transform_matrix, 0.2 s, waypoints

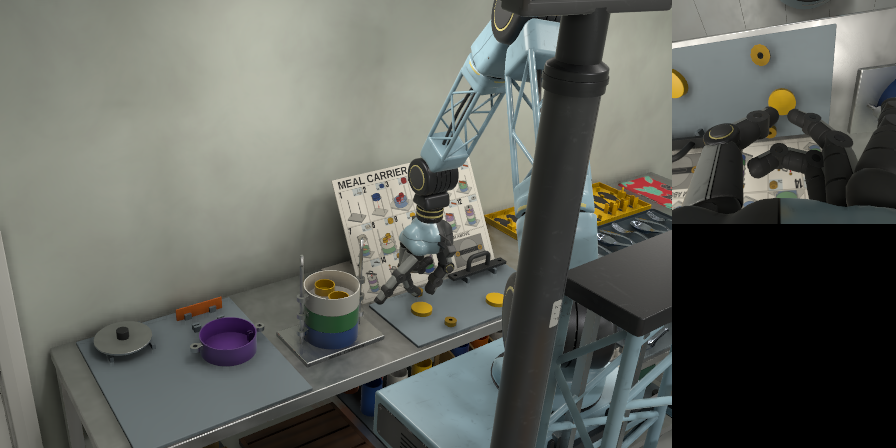R 597 -227 76, 0 1 -100, 20 98 0, 11, tips 0 -19 175, 30 123 158, 0 15 178, -30 -25 119. Base. Camera -506 774 972, 74 -50 -45, -56 -83 2
matrix: -0.980 0.201 -0.004 0.597 0.201 0.980 0.005 -0.227 0.005 0.004 -1.000 0.076; gripper: 0.011; thumb: 0.000 -0.019 0.175; index: 0.030 0.123 0.158; middle: 0.000 0.015 0.178; ring: -0.030 -0.025 0.119
base: 0.000 0.000 0.000

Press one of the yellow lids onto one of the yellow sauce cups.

matrix: -0.979 0.202 -0.005 0.597 0.201 0.979 0.006 -0.227 0.006 0.004 -1.000 0.076; gripper: 0.017; thumb: 0.000 -0.026 0.175; index: 0.030 0.122 0.159; middle: 0.000 0.020 0.178
